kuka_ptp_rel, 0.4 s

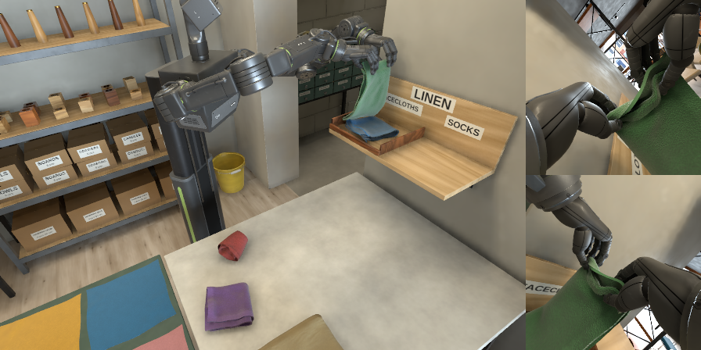R joints 112 4 -94 82 45 -62 82, 617 143 557, 50 20 -84, 82 21 54, 2, tips 14 34 104, 17 49 105, 3 47 105, -11 42 102, -23 43 92. L joints 70 43 -34 90 68 -61 3, 657 211 557, 47 -27 -84, -73 41 -54, 4, tips 12 -33 103, 17 -50 106, 3 -50 106, -11 -44 102, -23 -46 92. Torso joints 830. Base. Camera 756 -932 907, -38 72 -58, 90 42 -8

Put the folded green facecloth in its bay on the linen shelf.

R: PTP_REL {A1 -0.83, A2 0.75, A3 -1.47, A4 -1.30, A5 0.24, A6 2.07, A7 -0.26}
R: GRIP(0.0)
L: PTP_REL {A1 0.72, A2 -2.48, A3 -1.38, A4 -3.36, A5 -0.50, A6 0.40, A7 -1.91}
L: GRIP(0.0)
